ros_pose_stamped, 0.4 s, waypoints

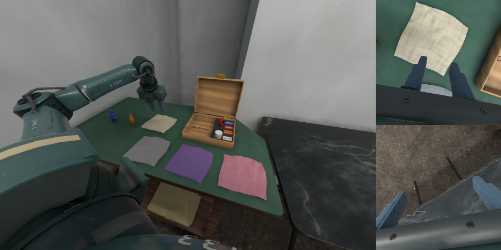R 378 -401 181, 0 0 -100, 0 100 0, 110. L 409 531 121, 26 15 -95, 51 -86 0, 38. Base. Head 41 35. Camera 95 58 412, 61 54 -58, 66 -75 0
right_pose: {position: {x: 0.3779, y: -0.4014, z: 0.1807}, orientation: {x: 0.000, y: 1.000, z: 0.000, w: 0.000}}
right_gripper: {position: 0.1100}
left_pose: {position: {x: 0.4090, y: 0.5312, z: 0.1213}, orientation: {x: -0.954, y: -0.258, z: -0.147, w: 0.042}}
left_gripper: {position: 0.0383}
base: {forward: 0.0000, left: 0.0000, turn_left: 0.000}
head: {pan: 0.720, tilt: 0.619}

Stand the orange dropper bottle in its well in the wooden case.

left_pose: {position: {x: 0.3155, y: 0.6642, z: 0.0955}, orientation: {x: -0.938, y: -0.312, z: -0.141, w: 0.052}}
base: {forward: 0.0001, left: -0.0001, turn_left: -0.001}
